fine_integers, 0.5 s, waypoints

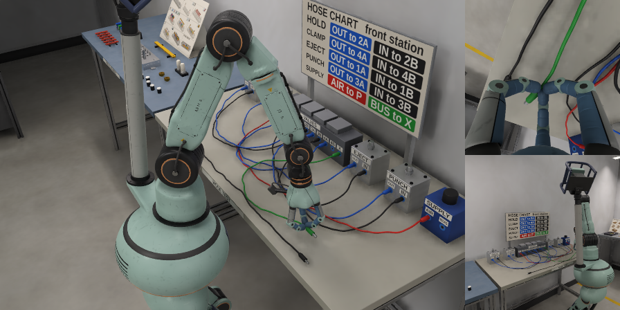R 248 -217 43, 2 -14 -99, 99 10 1, 2, tips 0 -12 134, 8 5 133, -4 4 133. Base. Camera -381 -1052 1004, 37 74 -56, 87 -48 -7
24837,-21682,4308,20322,22448,-1335,181,0,-1184,13372,791,513,13277,-384,388,13332,0,0,0

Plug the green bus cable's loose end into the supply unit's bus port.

30002,-28952,5218,18707,23763,-1200,0,0,209,12389,-723,-425,11968,1113,-666,11876,2,2,0
